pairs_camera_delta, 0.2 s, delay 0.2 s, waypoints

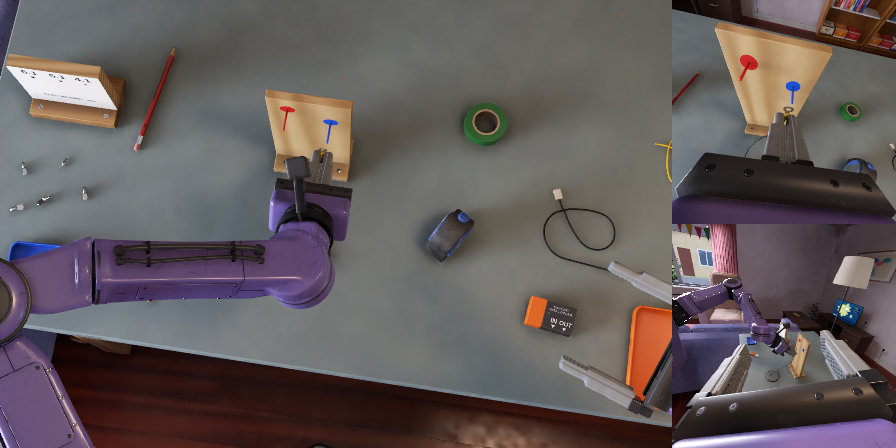R 254 93 927, -87 -45 19, 43 -89 -11, 94. L -19 -78 1244, 12 -62 77, 99 14 -4, 4. Camera 1354, 0 -24 -97

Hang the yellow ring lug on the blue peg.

R: position x=-1 y=+0 z=+0 | L: position x=+4 y=-3 z=+3 rotation rx=+0.1 ry=+0.2 rz=+0.1 grip=-4
